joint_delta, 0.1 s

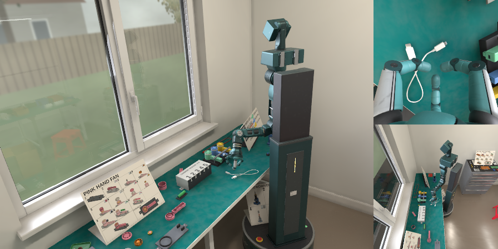R joints -86 -7 101 31 -76 100, 68 315 807, 16 14 -98, 93 -35 10, 22, tips 0 -20 136, 16 9 136, -17 10 136. Torso joints 764. Base. Camera -1453 923 1803, 91 -19 -37, -24 -97 -10

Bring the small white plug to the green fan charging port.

R454515434446601491495t500502499i497498498m503498498 B500500500
